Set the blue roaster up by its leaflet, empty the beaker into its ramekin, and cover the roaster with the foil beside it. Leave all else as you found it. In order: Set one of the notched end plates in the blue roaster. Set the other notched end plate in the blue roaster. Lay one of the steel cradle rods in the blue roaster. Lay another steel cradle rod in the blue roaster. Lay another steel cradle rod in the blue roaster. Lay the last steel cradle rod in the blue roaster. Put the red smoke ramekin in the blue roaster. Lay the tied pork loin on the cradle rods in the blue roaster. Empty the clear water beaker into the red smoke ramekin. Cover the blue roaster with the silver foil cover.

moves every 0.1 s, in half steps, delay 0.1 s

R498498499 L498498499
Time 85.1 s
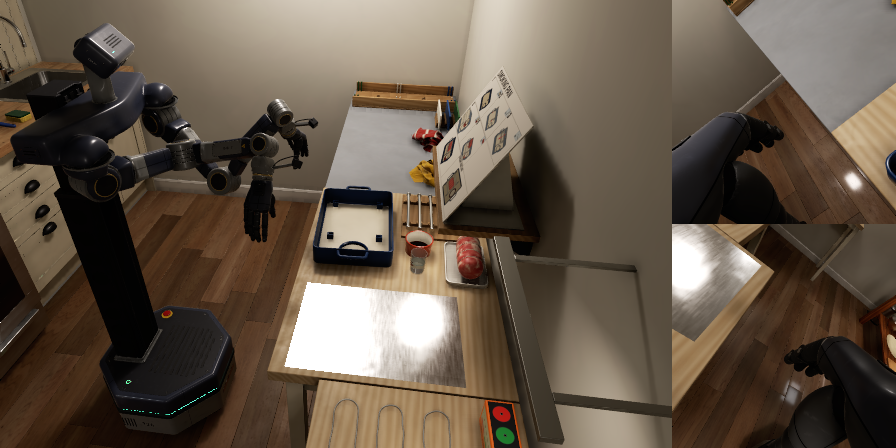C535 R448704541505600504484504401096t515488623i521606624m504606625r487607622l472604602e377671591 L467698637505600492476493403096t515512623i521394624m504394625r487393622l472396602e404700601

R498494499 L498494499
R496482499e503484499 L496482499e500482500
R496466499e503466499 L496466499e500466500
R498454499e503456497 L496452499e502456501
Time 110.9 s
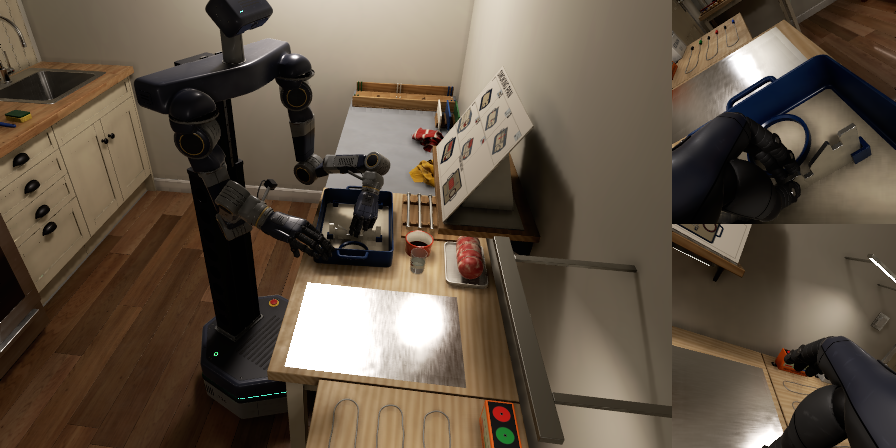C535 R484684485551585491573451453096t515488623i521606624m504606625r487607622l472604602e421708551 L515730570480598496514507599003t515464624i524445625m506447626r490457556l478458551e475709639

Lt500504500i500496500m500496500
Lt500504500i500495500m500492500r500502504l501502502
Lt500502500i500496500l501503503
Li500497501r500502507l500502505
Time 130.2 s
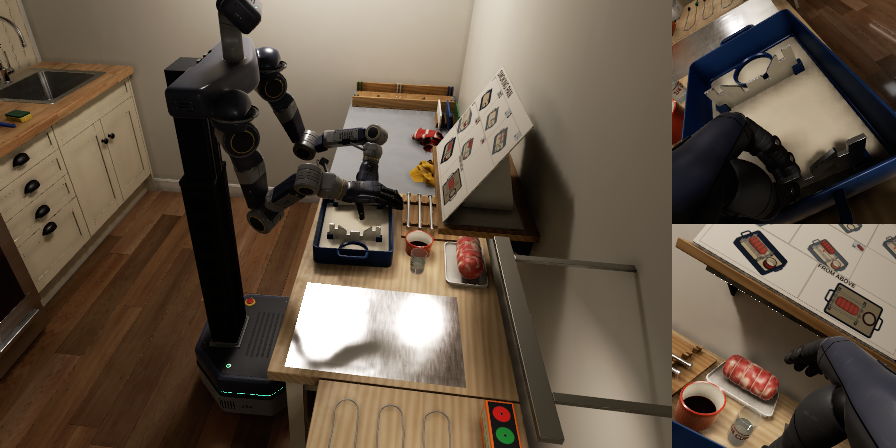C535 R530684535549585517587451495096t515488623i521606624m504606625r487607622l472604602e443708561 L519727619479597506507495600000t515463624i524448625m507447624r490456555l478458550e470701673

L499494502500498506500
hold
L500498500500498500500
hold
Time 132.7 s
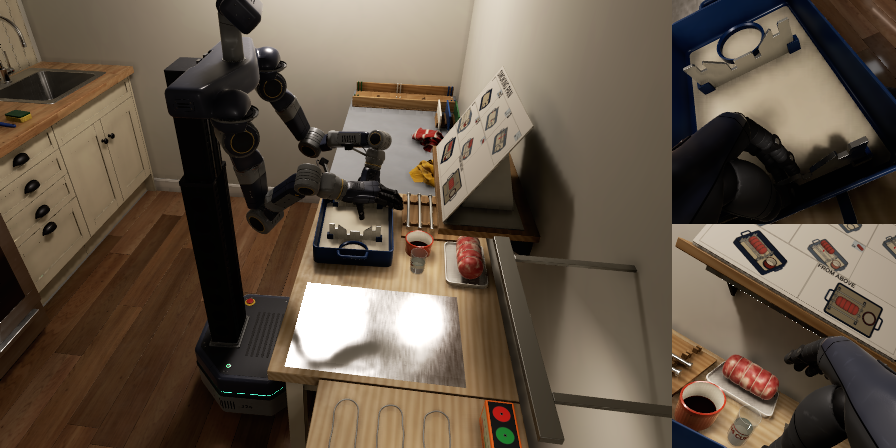C535 R530684535549585517587451495096t515488623i521606624m504606625r487607622l472604602e443708561 L519731619475594524505476597002t514464625i523448624m506447624r490456555l478458550e476698673

L496500499500500500500t501502499i500496500m500496500
L498500499t501502500i500495501m500496501
hold
Lt500502500m500499500
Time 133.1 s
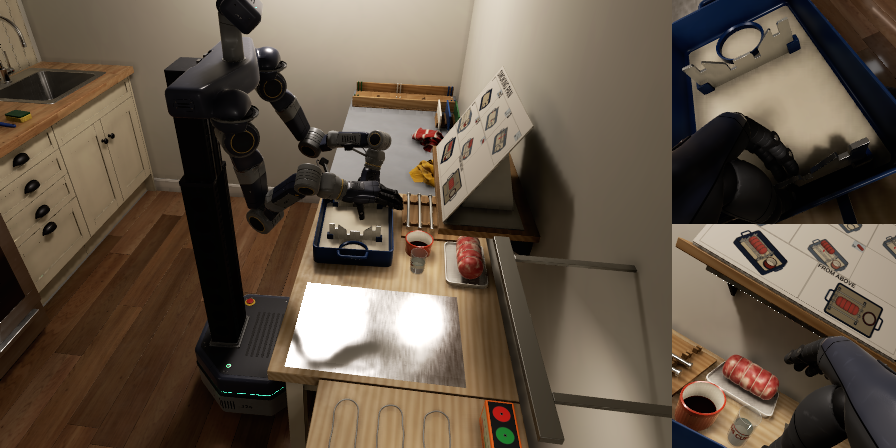C535 R530684535549585517587451495096t515488623i521606624m504606625r487607622l472604602e443708561 L519731619475594525505476597009t515467624i523443625m506443625r490456555l478458550e476699673

hold
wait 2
L497474497
L496448492t500504500i500496500m500495500r500501502l500501501
L500424487501496498500t500504500i500495500m500495501r500501504l501502505
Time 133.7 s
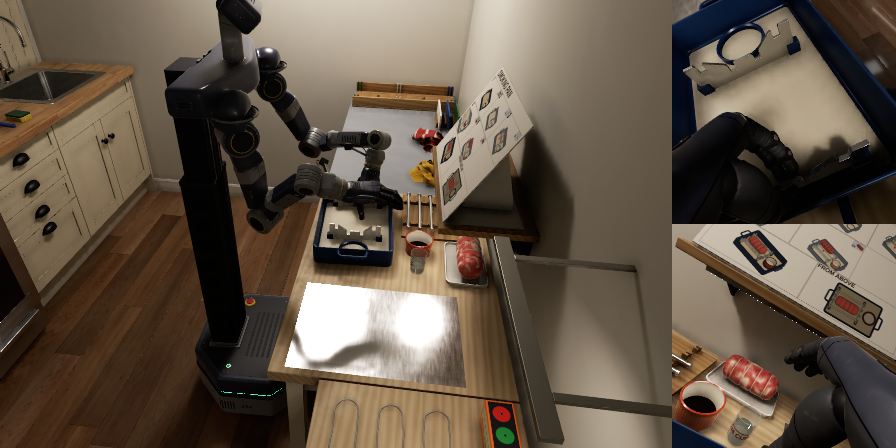C535 R530684535549585517587451495096t515488623i521606624m504606625r487607622l472604602e443708561 L519729618475594525505476597011t515468624i523442625m506442624r490456555l478458550e477698673

L506414485499492497500t500501500m500495501r500504505l501501504e542470507
L513440488496482494500i500497500r500502506l501501506e527476519
L522476493495472490500r500500504e501494515
L526494495494468487500r500499503l500501504
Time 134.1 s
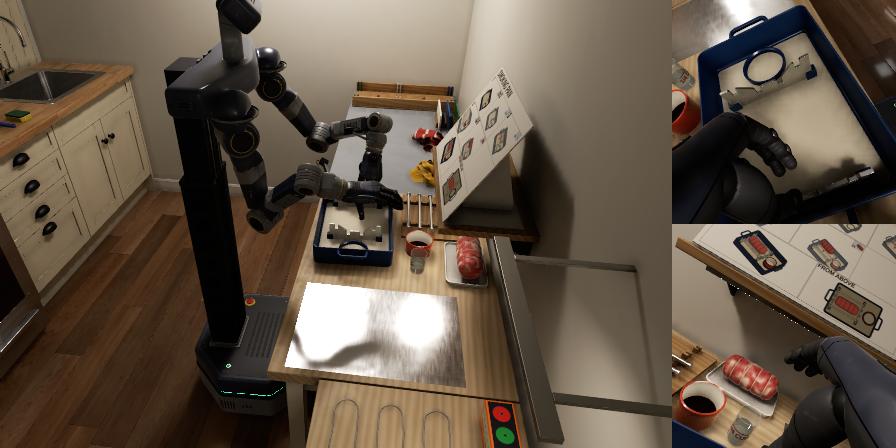C535 R530684535549585517587451495096t515488623i521606624m504606625r487607622l472604602e443708561 L521714615476595522497477597019t515471624i523437625m506437625r490460561l479460555e483693674

L526498495494466487500r500500502l500500502
L527500495495466485500
L527500495495466485500r500501501
L526500495495466485500r500500501
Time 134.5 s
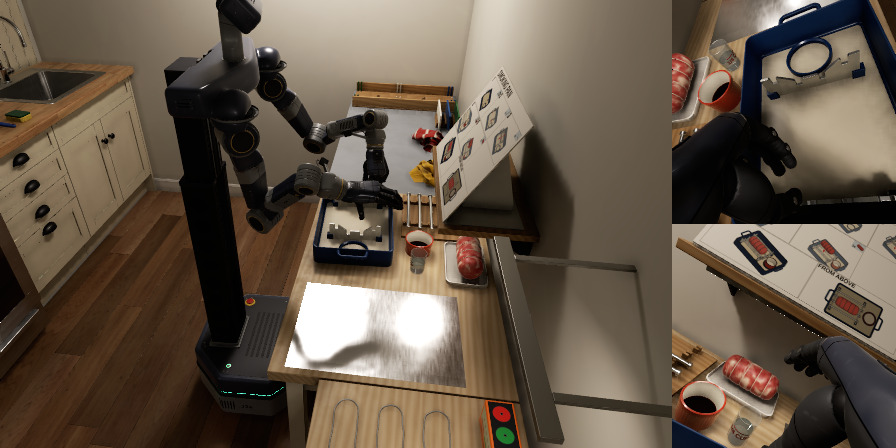C535 R530684535549585517587451495096t515488623i521606624m504606625r487607622l472604602e443708561 L527713614481597512470483594019t515470624i523436625m506436625r490459565l479461559e479696675

L526500495494468487500r500500501
L526500495494468487500
L526500495495466485500
L526500495495466485500
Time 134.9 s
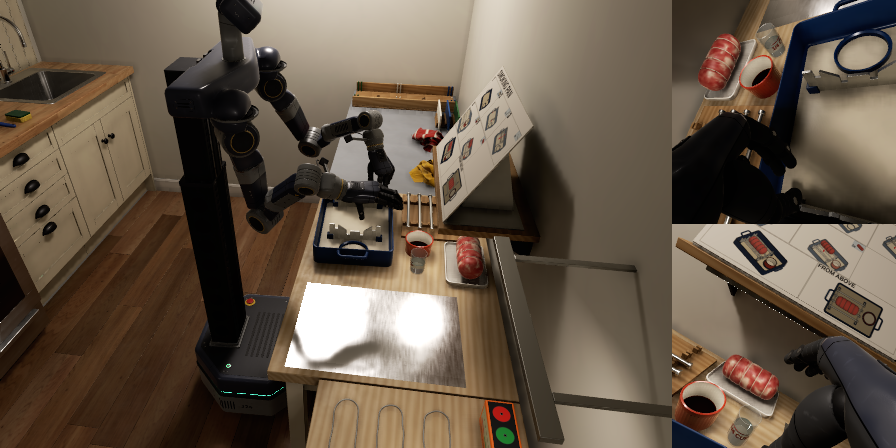C535 R530684535549585517587451495096t515488623i521606624m504606625r487607622l472604602e443708561 L534714612489599504446490584019t515470624i523436625m506436625r490460566l479461559e475699673

L526498495495466485500
L526500495495466485500
L524500494495468485500
L524500492494468487500
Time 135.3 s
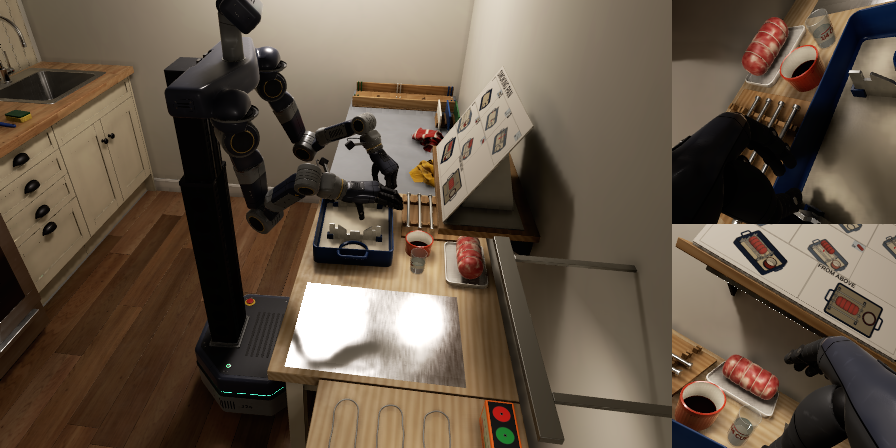C535 R530684535549585517587451495096t515488623i521606624m504606625r487607622l472604602e443708561 L541714611500600499425501566019t515470624i523436625m506436625r490460566l479461559e470702671

L524500492494468487500
L526500495495466485500
L526500495495466485500
L524500492495468485500
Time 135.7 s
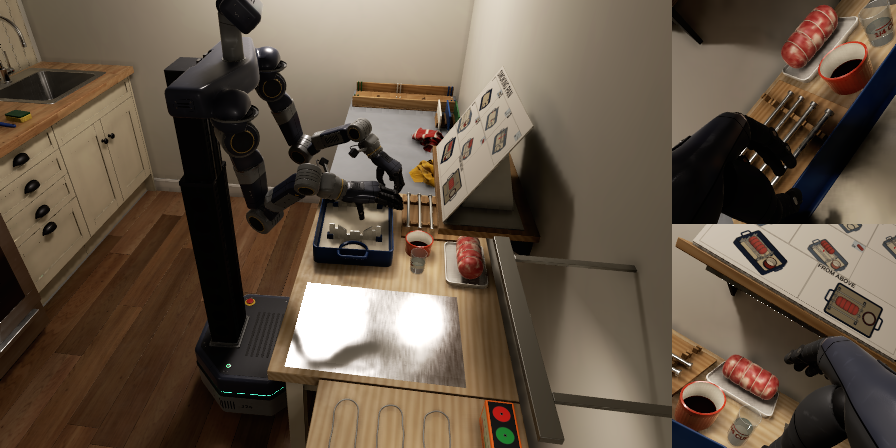C535 R530684535549585517587451495096t515488623i521606624m504606625r487607622l472604602e443708561 L547714609510599496412511545019t515470624i523436625m506436625r490460566l479461559e467704667

L526500493495466485500
L530506494494466487500
L533512493496470488500
L534522494498482493500
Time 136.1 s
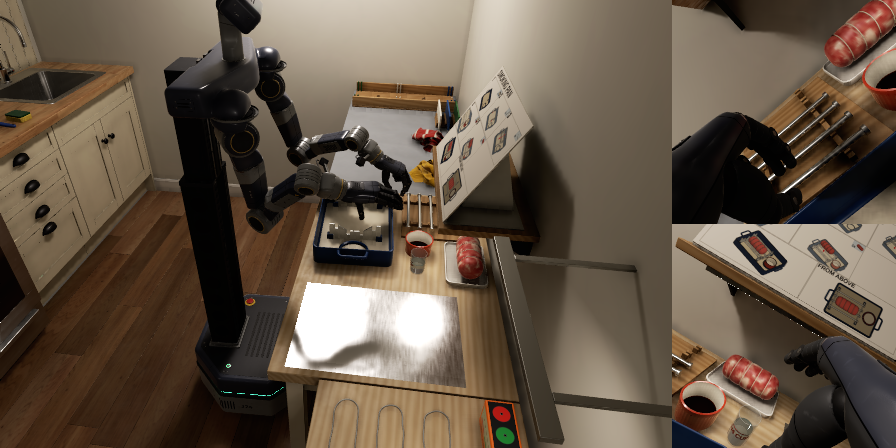C535 R530684535549585517587451495096t515488623i521606624m504606625r487607622l472604602e443708561 L554715608522598496405522521019t515470624i523436625m506436625r490460566l479461559e466705664

L534528495499494497500
L522520499
hold
hold
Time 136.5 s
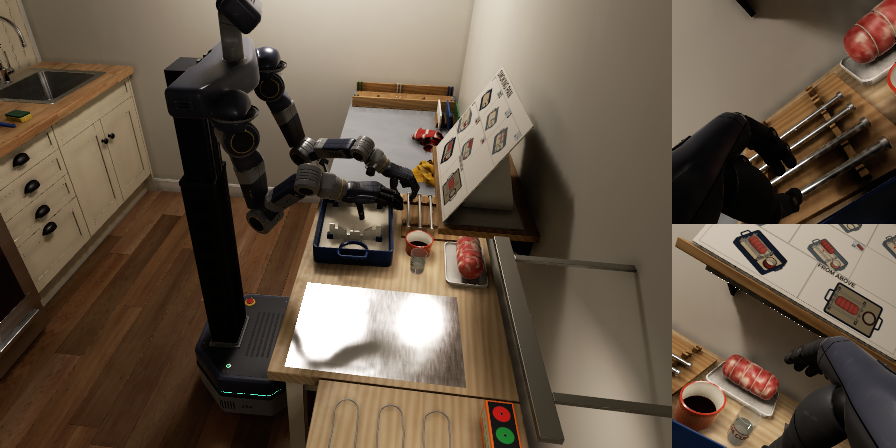C535 R530684535549585517587451495096t515488623i521606624m504606625r487607622l472604602e443708561 L561720607525597497404525513019t515470624i523436625m506436625r490460566l479461559e469704663

hold
hold
hold
hold
hold
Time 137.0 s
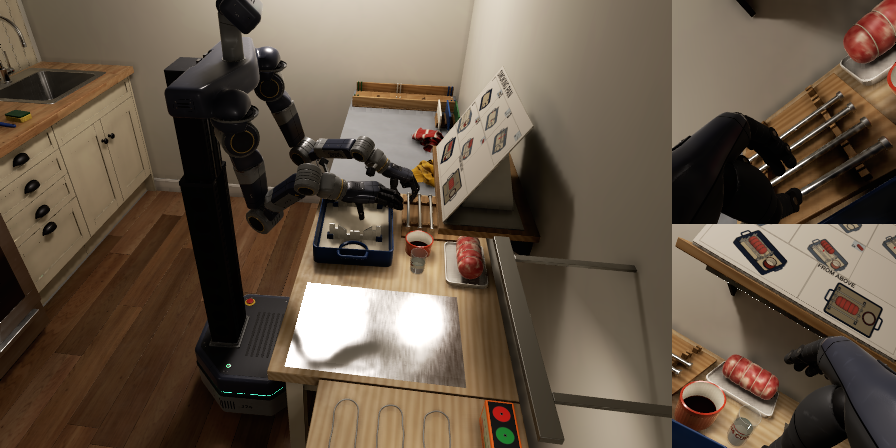C535 R530684535549585517587451495096t515488623i521606624m504606625r487607622l472604602e443708561 L561720607525597497404525513019t515470624i523436625m506436625r490460566l479461559e469704663

hold
L501514503
L506530502
L508536501
L509536499
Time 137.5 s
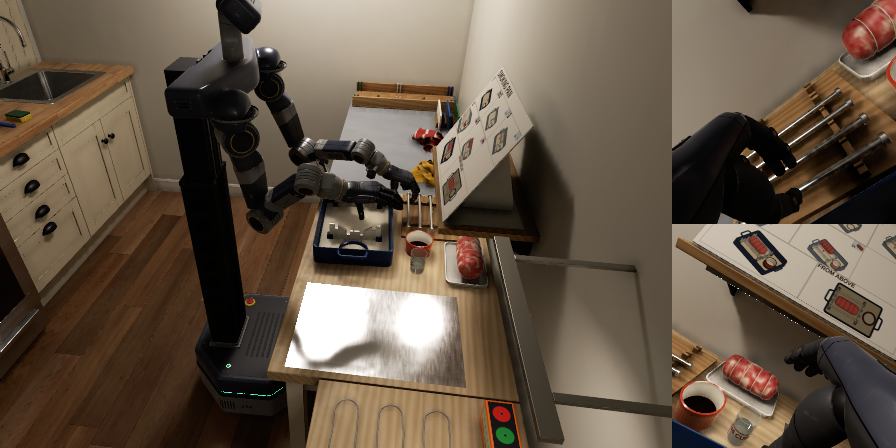C535 R530684535549585517587451495096t515488623i521606624m504606625r487607622l472604602e443708561 L562723607525597497404525513019t515470624i523436625m506436625r490460566l479461559e468704663

L509536499
L506530500
L502516501
hold
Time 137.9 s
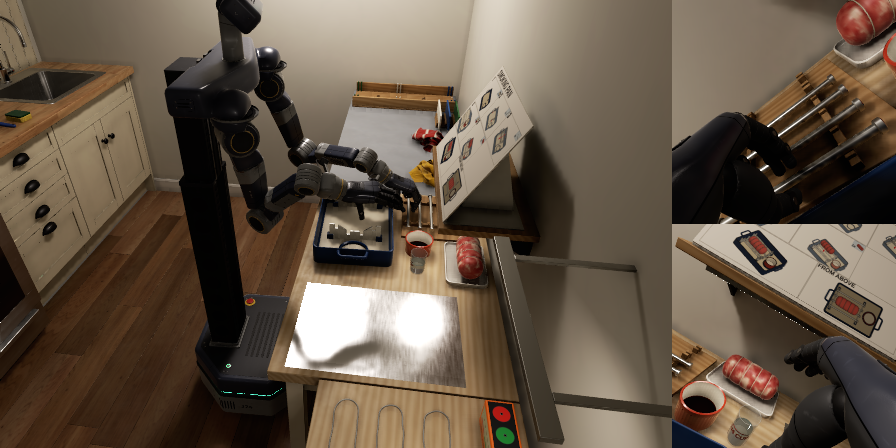C535 R530684535549585517587451495096t515488623i521606624m504606625r487607622l472604602e443708561 L564731607525597497404525513019t515470624i523436625m506436625r490460566l479461559e467705662

hold
Lt500497500i500503500m500504500
Lt500496500m500505500
Li500504500m500505500
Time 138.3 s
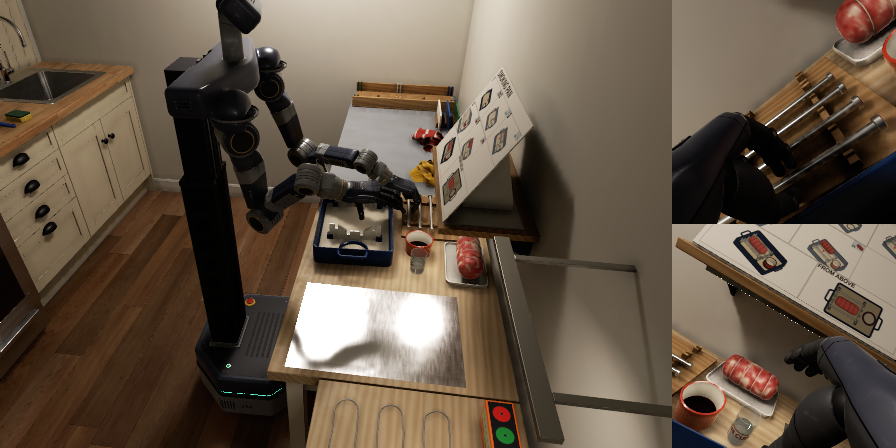C535 R530684535549585517587451495096t515488623i521606624m504606625r487607622l472604602e443708561 L564732607525597497404525513016t515469624i523438625m506438625r490460566l479461559e467705662

Lt500497500i500504500m500505500
Lt500497500m500505500
Lt500497500i500504500m500505500
Lt500501500i500504500m500500499
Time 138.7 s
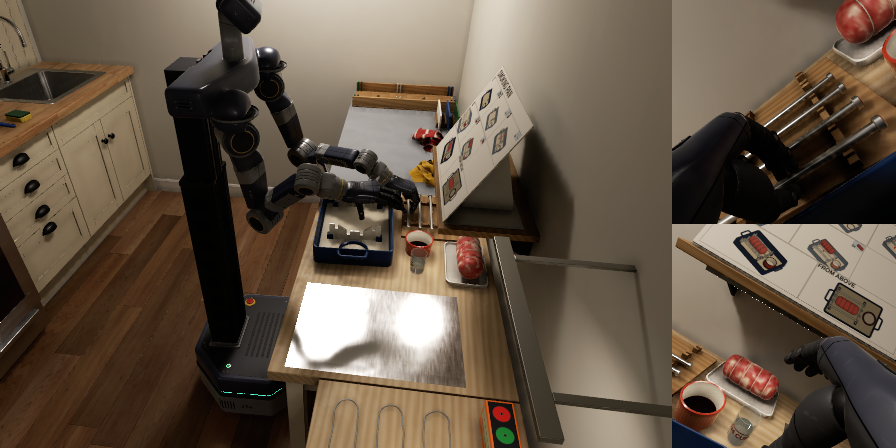C535 R530684535549585517587451495096t515488623i521606624m504606625r487607622l472604602e443708561 L564732607525597497404525513008t515466624i523442625m506444626r490460566l479461559e467705662

Li500504500m500499499
Lt501496499i500500499m500503499
Lt501489498i500501499m500506499r500500499l500500499
Lt502485495i499504498m499508497r500500497l501500497
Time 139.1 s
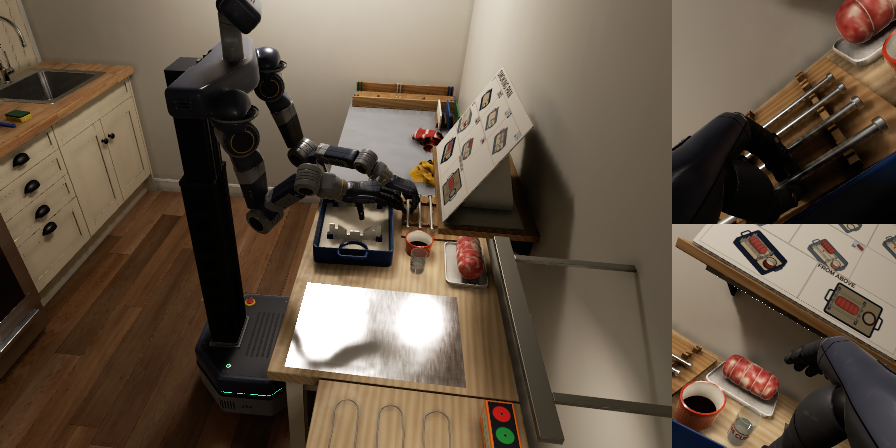C535 R530684535549585517587451495096t515488623i521606624m504606625r487607622l472604602e443708561 L564732607525597497404525513007t515466624i524444625m507444625r490460566l479461559e467705662

Lt501485495i499506498m499508496
Lm499509496r500500497l501499497
Li499506498r500500497
Ll500500498
Lr500500497l500500498
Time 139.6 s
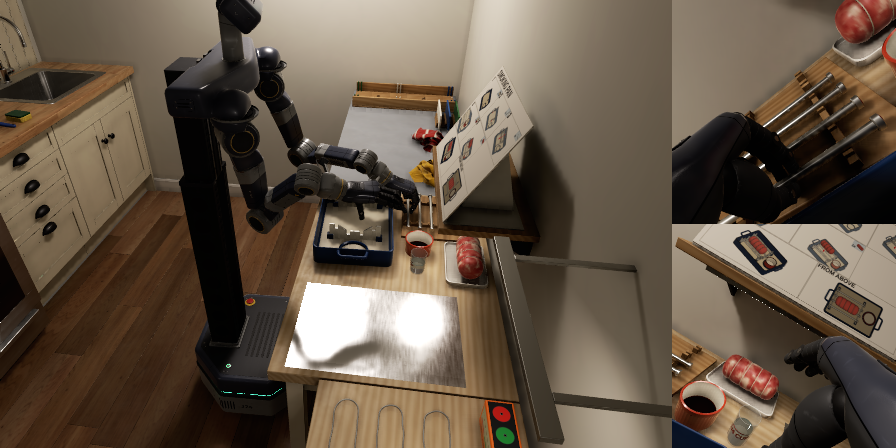C535 R530684535549585517587451495096t515488623i521606624m504606625r487607622l472604602e443708561 L564732607525597497404525513005t515464624i524444625m506445626r490460561l479460555e467705662

hold
L497494501r500499497l500499498
L496474500
L488452498
L467432490499500497500r499499499l500499499
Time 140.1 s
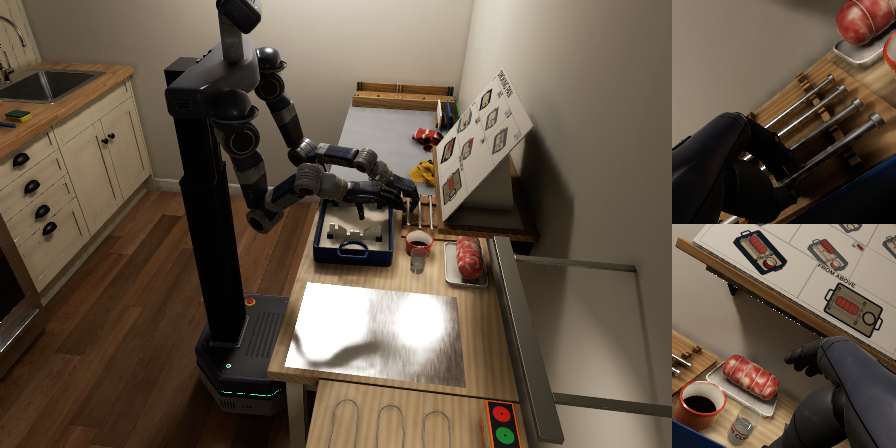C535 R530684535549585517587451495096t515488623i521606624m504606625r487607622l472604602e443708561 L564729607525597497404525513005t515464624i524444625m506445626r491459558l479459552e467705662

L446428484500500494500
L423452471500498489500
L407482459499494485500r500499499l500500499
L402498453498494482500
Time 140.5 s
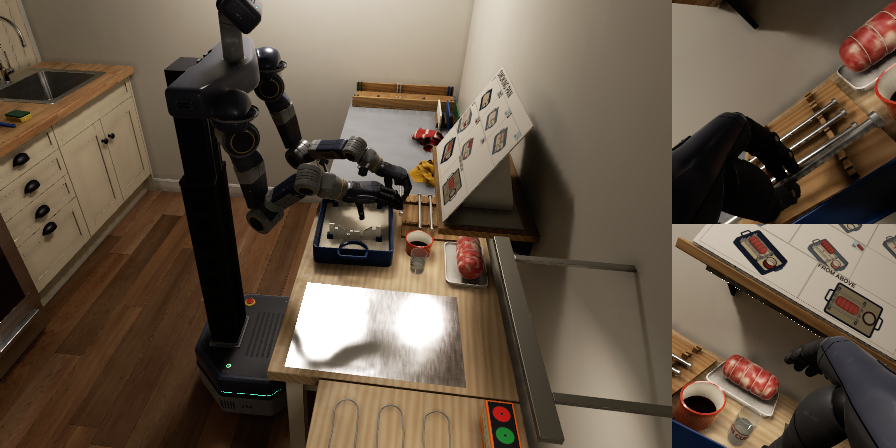C535 R530684535549585517587451495096t515488623i521606624m504606625r487607622l472604602e443708561 L553716603530595496405530512005t515464624i524444625m506445626r490458557l478458552e463706661

L408504455498496482500
L426512468498498489500
L451520482500498494500
L477514493
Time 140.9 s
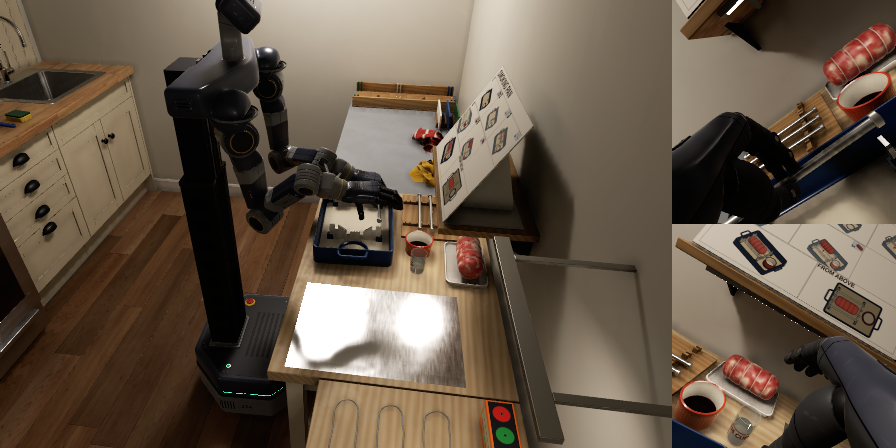C535 R530684534549585517587451495096t515488623i521606624m504606625r487607622l472604602e443708561 L535717594541591496409541508005t515464624i524444625m506445626r490457556l478458551e447710659

L492504499500500500500
L497500501
hold
L499500502500502500500
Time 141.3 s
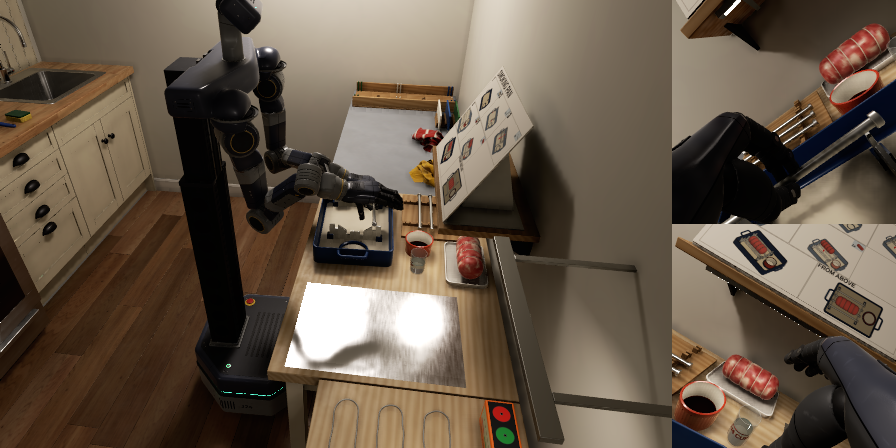C535 R530684535549585517587451495096t515488623i521606624m504606625r487607622l472604602e443708561 L532719593542591497410542508005t515464624i524444625m506445626r490457556l478458551e444710659

L502504505503504499500
L505510510504508500500m499509495
L504516508504506500500
L499520504
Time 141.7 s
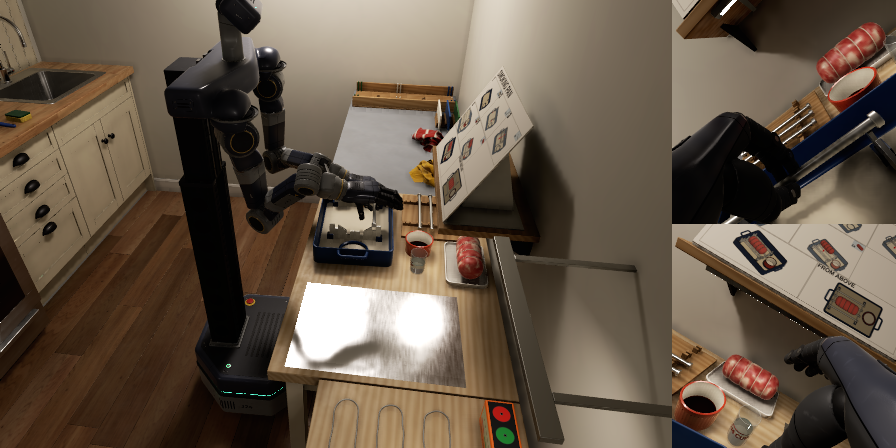C535 R530684535549585517587451495096t515488623i521606624m504606625r487607622l472604602e443708561 L533721594542591497410542512005t515464624i524444625m506445626r490457556l478458551e442710659

L497522501
L497520501t500490497i499504499m500507497
L497512501t500497499i500501500m500502499
Lt500501500i500499500m500499500
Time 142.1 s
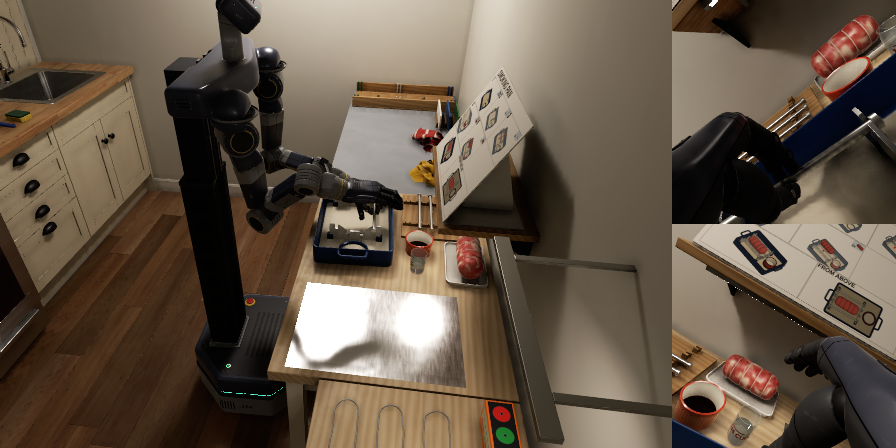C535 R530684535549585517587451495096t515488623i521606624m504606625r487607622l472604602e443708561 L533725594542591497410542513005t515465624i524444625m505446625r490457556l478458551e439710659

Lt500502500i500498500m500498500
Lt500503500i500497500m500497500
Lt500504500i500496500m500496500
Li500495500m500493500r500500503l500501504
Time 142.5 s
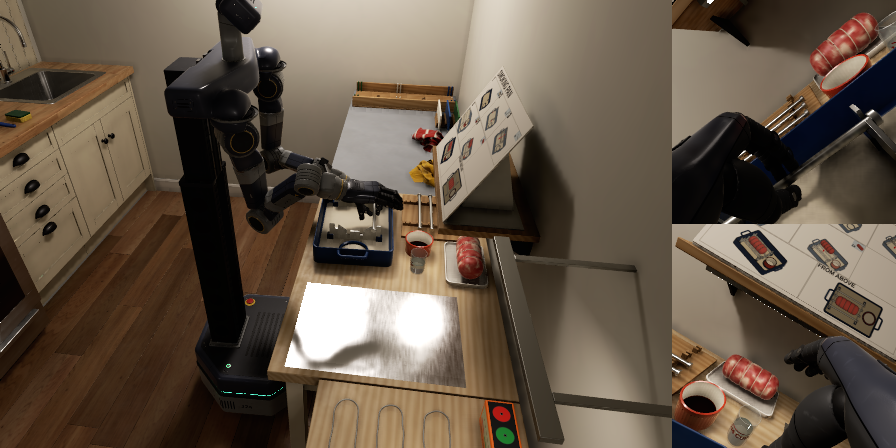C535 R530684535549585517587451495096t515488623i521606624m504606625r487607622l472604602e443708561 L533726594542591497410542513011t515468624i524441625m506442626r490457556l478458551e439710659

Lr500501504l500501503
Lr500502507l501502506
Li500499500m501499500l500501503
Lr500499503l500500503
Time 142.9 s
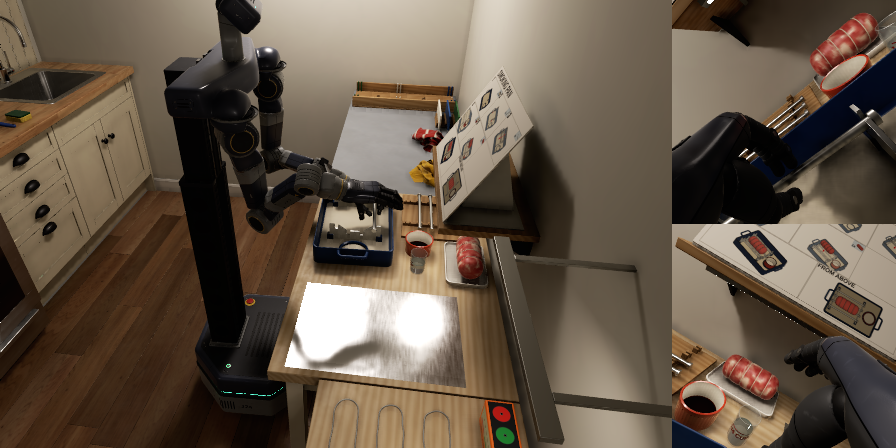C535 R530684535549585517587451495096t515488623i521606624m504606625r487607622l472604602e443708561 L533726594542591497410542513019t515470624i524437625m506436626r490459562l478460556e439710659

Lr500500502l500500502
Lr500500502l501501502
Ll501500501
Lr500501501l501500501
L497496501
L489478500
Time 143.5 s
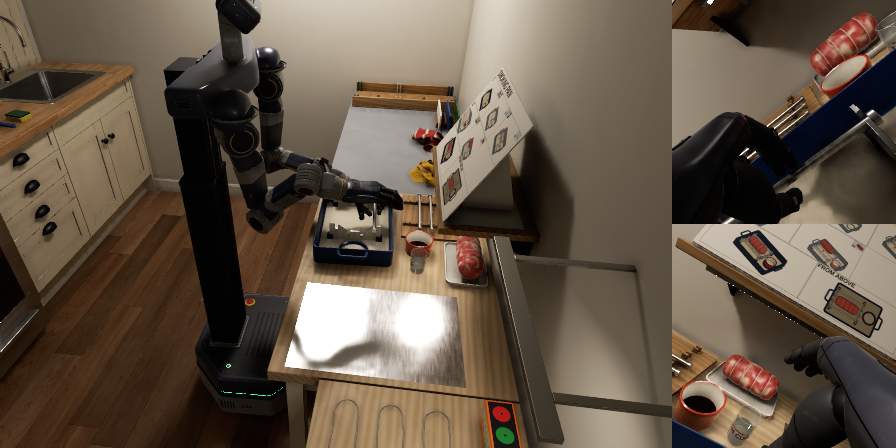C535 R530684535549585517587451495096t515488623i521606624m504606625r487607622l472604602e443708561 L533726594542591497410542513019t515470624i524436625m507436626r490460566l479461559e439710659

L486460503
L514458509
L549466516
L576480524497500501500e566496507
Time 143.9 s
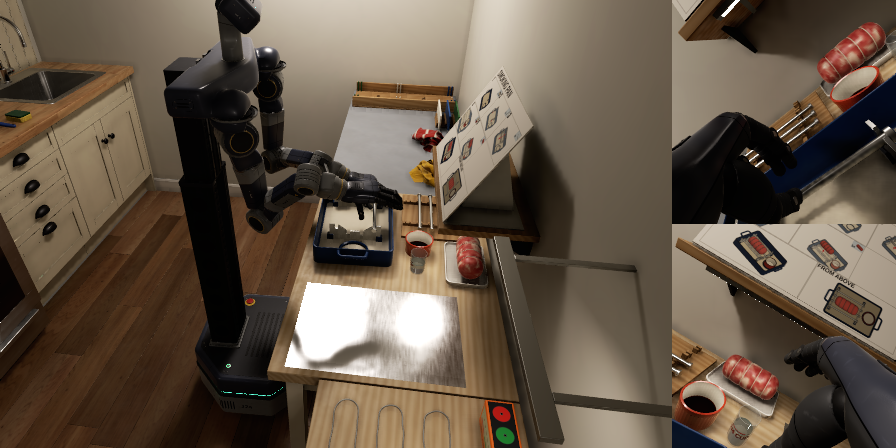C535 R530684535549585517587451495096t515488623i521606624m504606625r487607622l472604602e443708561 L534718595543590497410543513019t515470624i524436625m507436626r490460566l479461559e441710659

L585492530e564492511
L588496533497500501500e560490512
L584500531496500499500e555488512
L581516524
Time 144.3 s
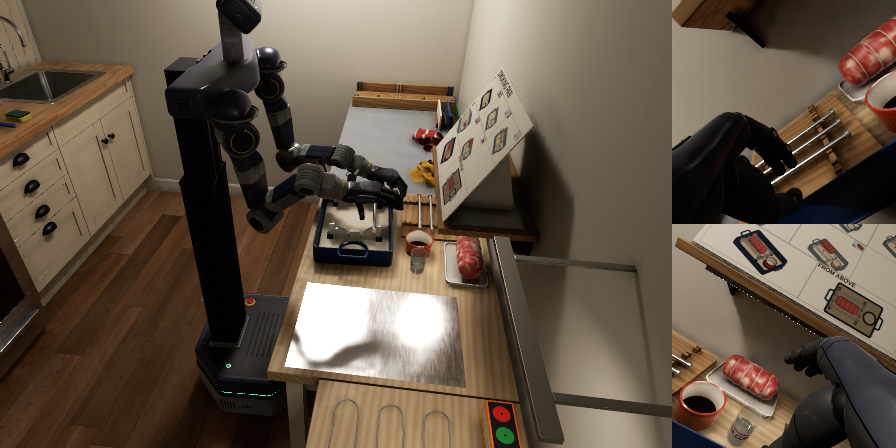C535 R531684535549585517587451495096t515488623i521606624m504606625r487607622l472604602e443708561 L554717602541591496410542512019t515470624i524436625m507436626r490460566l479461559e456708661

L575532517498500499500
L557532513
L538526508
L518514503
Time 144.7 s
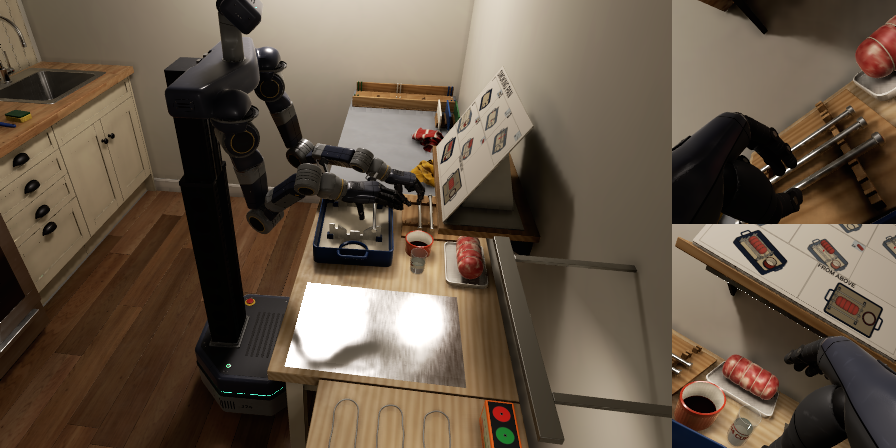C535 R530684535549585517587451495096t515488623i521606624m504606625r487607622l472604602e443708561 L569723605542591495410542511019t515470624i524436625m507436626r490460566l479461559e465705662

hold
hold
hold
L504516500
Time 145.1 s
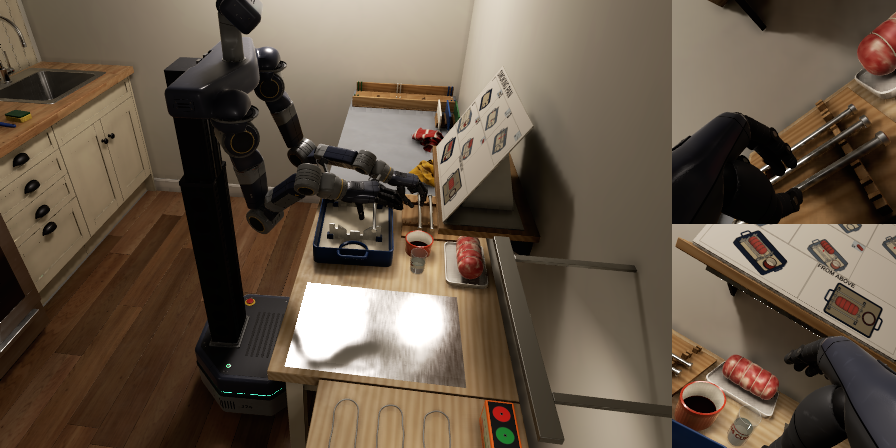C535 R530684535549585517587451495096t515488623i521606624m504606625r487607622l472604602e443708561 L570724605542591495410542511019t515470624i524436625m507436626r490460566l479461559e467705662

L513532500
L516532502
L515528501
L506516500
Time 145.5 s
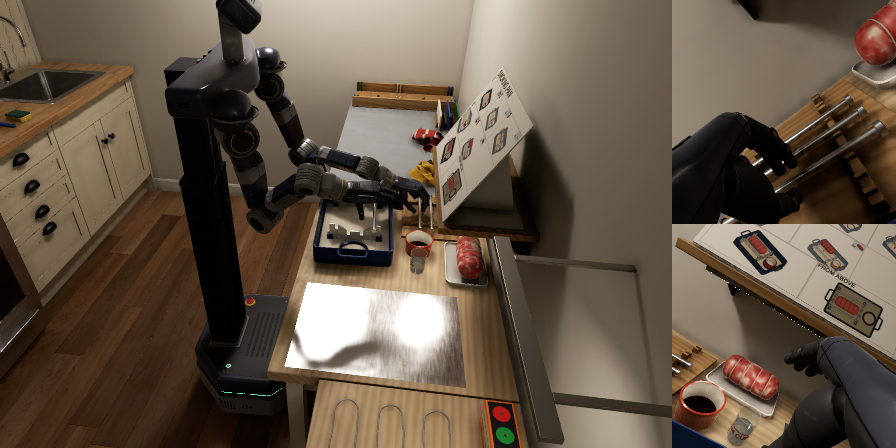C535 R530684535549585517587451495096t515488623i521606624m504606625r487607622l472604602e443708561 L573730605542591495410542511019t515470624i524436625m507436626r490460566l479461559e468705662

hold
L497500501
Lt500497500i500504500m500505500
Lt500496500
Lt500496500i500505500m500506500
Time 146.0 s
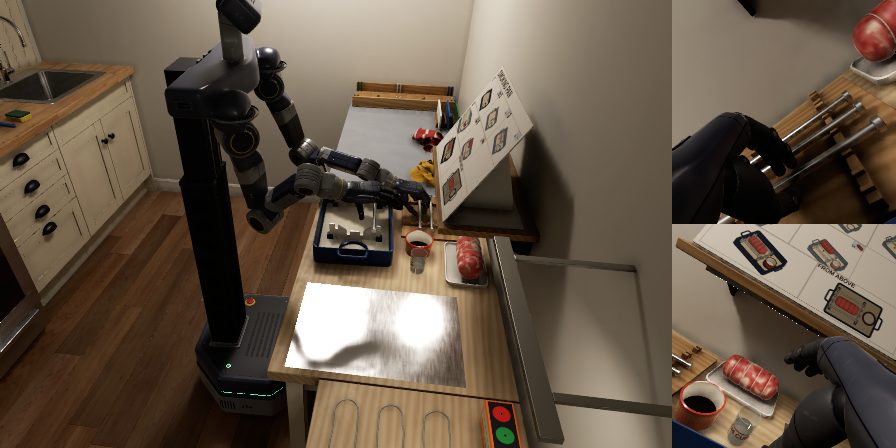C535 R530684535549585517587451495096t515488623i521606624m504606625r487607622l472604602e443708561 L574732605542591495410542511017t515469624i524437625m507437626r490460566l479461559e468704662

Lt500496500i500505500m500506500
Lt500496500i500505500m500506500
Lt500501500i500505500m500501499
Lt500498499i500501499m500503498
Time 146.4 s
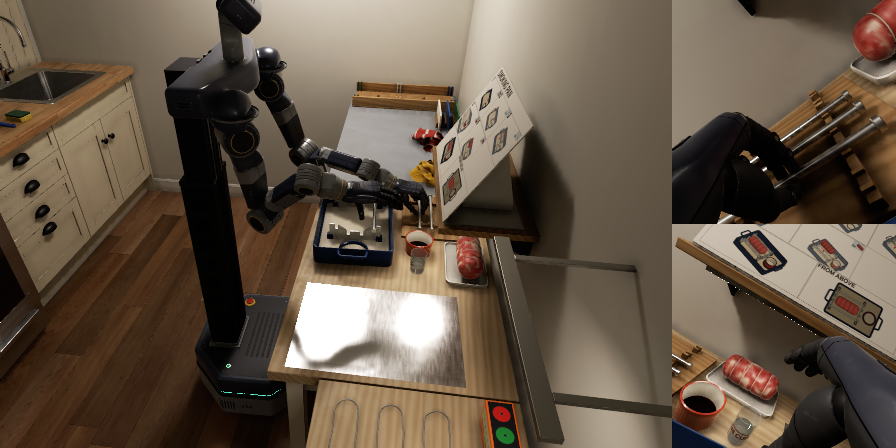C535 R530684535549585517587451495096t515488623i521606624m504606625r487607622l472604602e443708561 L574732605542591495410542511007t515466625i524443626m507444626r490460566l479461559e468704662

Lt501491497i499503498m499505497r500500499l500500499
Lt501485496i499504498m499507498r500500497l500500497
Lt501485495i498506498m499507497
Lr500500497l501500497
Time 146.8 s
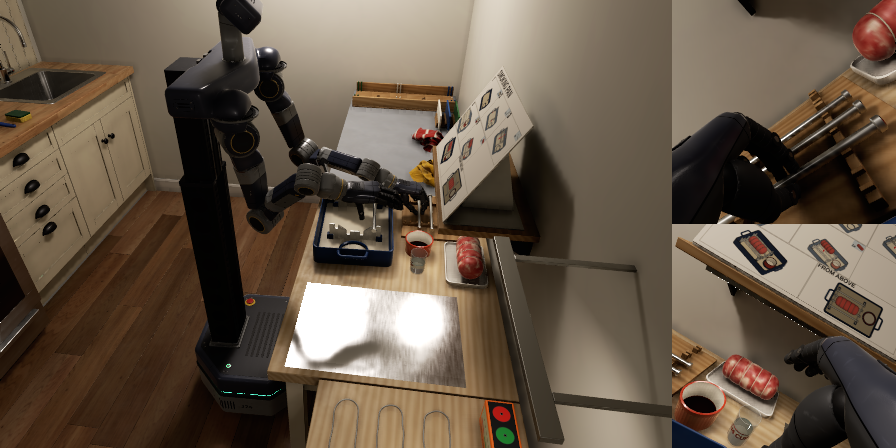C535 R530684535549585517587451495096t515488623i521606624m504606625r487607622l472604602e443708561 L574732605542591495410542511005t515465624i524444625m506445625r490460565l479461558e468704662

Lr500500497
Lr500500497l501499498
Lr500500497l500500498
hold
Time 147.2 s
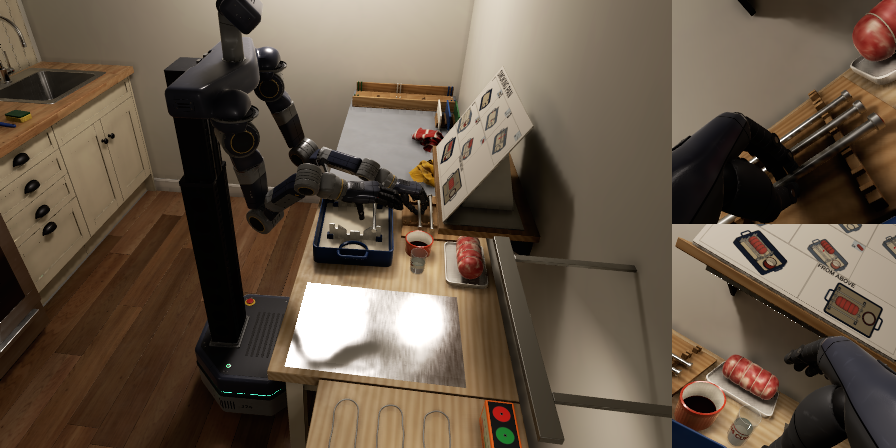C535 R530684535549585517587451495096t515488623i521606624m504606625r487607622l472604602e443708561 L574732605542591495410542511004t515464624i523444625m506445626r490460561l479460555e468704662

L497494501r500499497l500500498
L491478501
L483460500
L460446500r499499499l500499499
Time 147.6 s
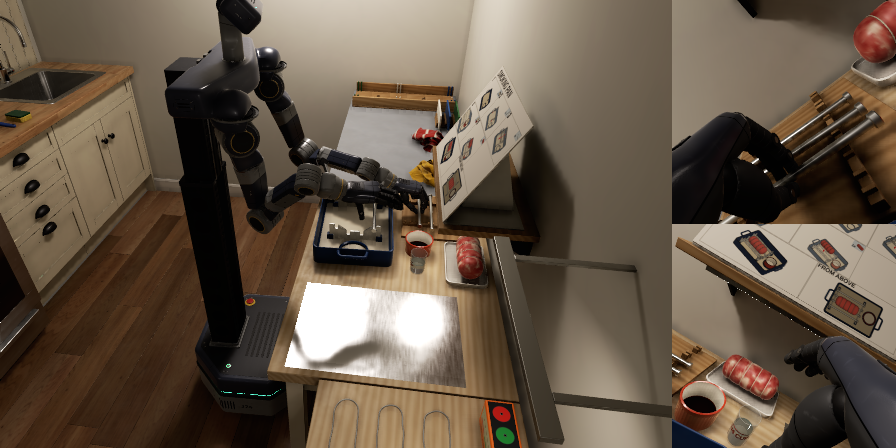C535 R530684535549585517587451495096t515488623i521606624m504606625r487607622l472604602e443708561 L573730605542591495410542511004t515464624i523444625m506445626r491460558l479460552e468704662

L434442499
L417450493499500502500
L409462487501498503500m500507497r500498499l500499499
L405480480502498505500
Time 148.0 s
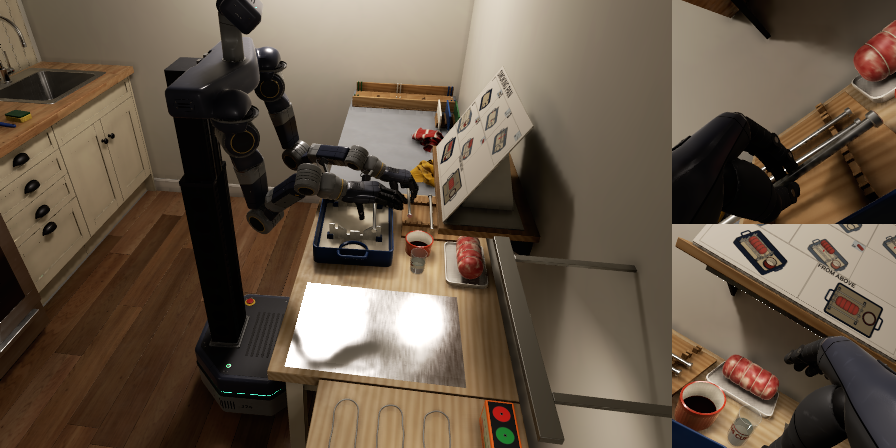C535 R530684535549585517587451495096t515488623i521606624m504606625r487607622l472604602e443708561 L561719605542591494410542511004t515464624i523444625m506445625r490459557l478459552e460707662

L405494473502498507500
L404500471501496509500
L404502471502496507500
L414506474502496507500
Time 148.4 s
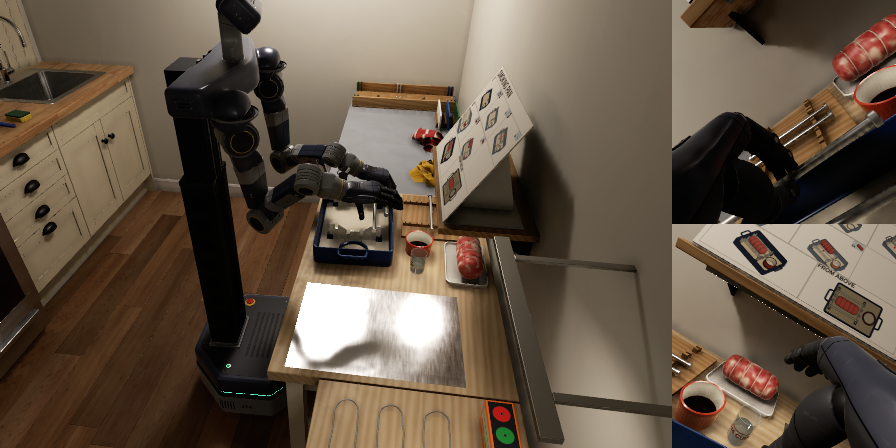C535 R530684535549585517587451495096t515488623i521606624m504606625r487607622l472604602e443708561 L540716599537593496408538510004t515463624i523444625m507445626r490457556l478458551e449709659

L426512477
L448522485
L469530493499500502500
L484522498
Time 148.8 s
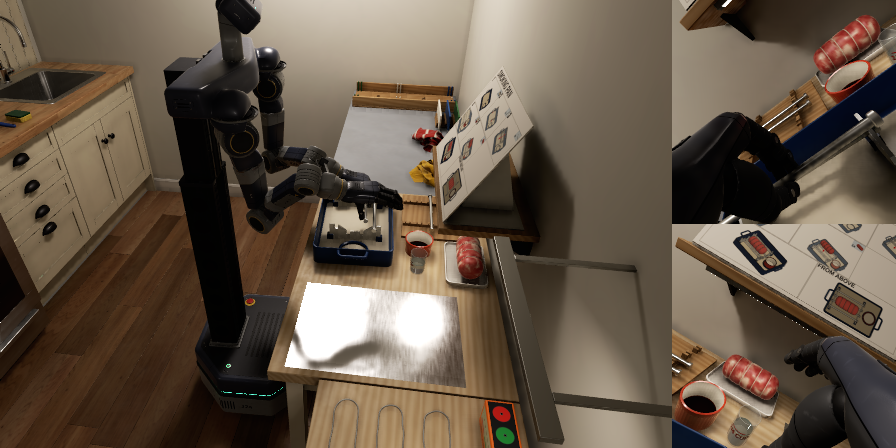C535 R530684535549585517587451495096t515488623i521606624m504606625r487607622l472604602e443708561 L524719594535594497407535508004t515463624i523444625m507445626r490457556l478458551e440710659

hold
hold
L500498500
hold
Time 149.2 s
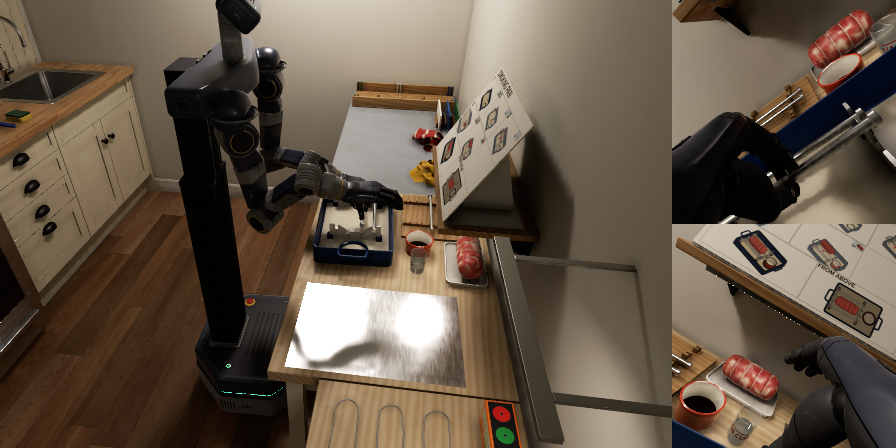C535 R530684535549585517587451495096t515488623i521606624m504606625r487607622l472604602e443708561 L522722594534594497406534508004t515463624i523444625m507445626r490457556l478458551e437710659

L497502501
L497516501504504500500
L499530504506506500500
L499530504504504500500
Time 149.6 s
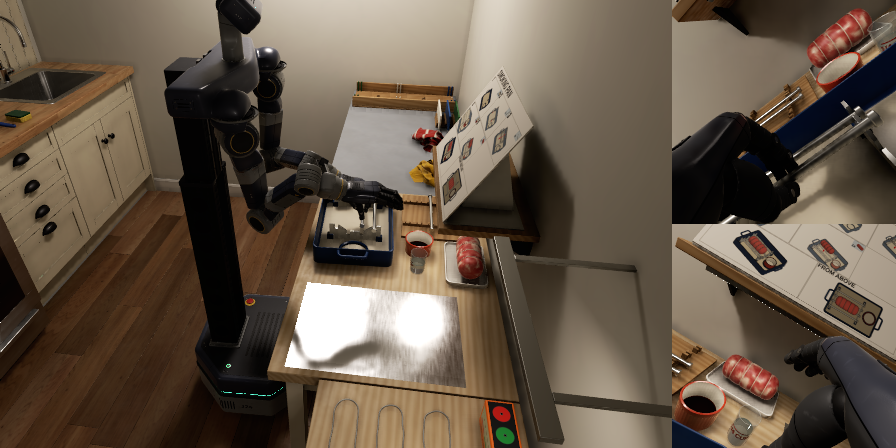C535 R530684535549585517587451495096t515488623i521606624m504606625r487607622l472604602e443708561 L523724594534594498406534510004t515463624i523444625m507445626r490457556l478458551e437710659

L497526501
L498522499
L499520502t500491497i500505498m499506497
L499512502t500497499i500502499m500502499
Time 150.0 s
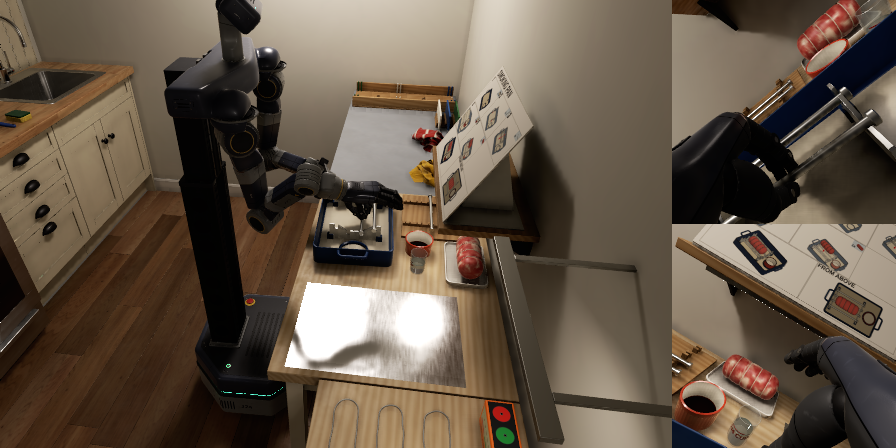C535 R530684535549585517587451495096t515488623i521606624m504606625r487607622l472604602e443708561 L523730594534594499407534512004t515463624i523444625m507445626r490457556l478458551e433710659

Lt500501500i500499500m500499500
Lt500502500i499498500m500497500
Lt500503500i500496500m500496500
Lt500504500i500496500m500496500
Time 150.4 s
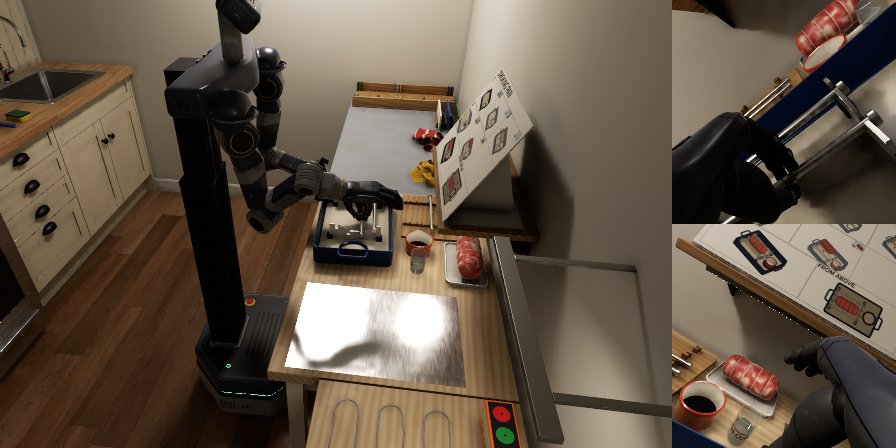C535 R530684535549585517587451495096t515488623i521606624m504606625r487607622l472604602e443708561 L523732594534594499407534512008t515466624i523443625m507443626r490457556l478458551e432710659

Lt500504500i500495500m500494500r500502504l500501504
Lt500502500i500496500r500501504l500501503
Lr500502507l501502506
Ll500501503
